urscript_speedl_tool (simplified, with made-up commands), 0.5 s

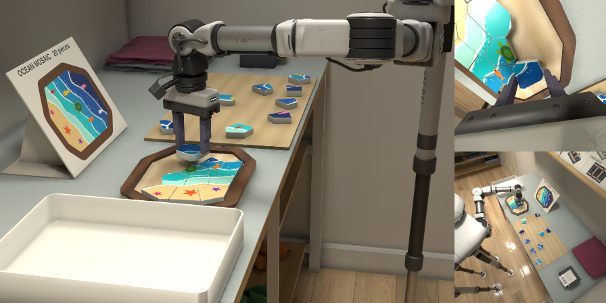R -82 566 1468, 0 100 0, -82 0 58, 54. Base. Camera 626, -1 37 93, 100 2 0

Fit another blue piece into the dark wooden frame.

speedl(in_tool([0.000, 0.000, 0.025, 0.02, 0.00, -0.02]), a=5)
rq_move(143)
set_base([0.000, 0.000, 0.000])
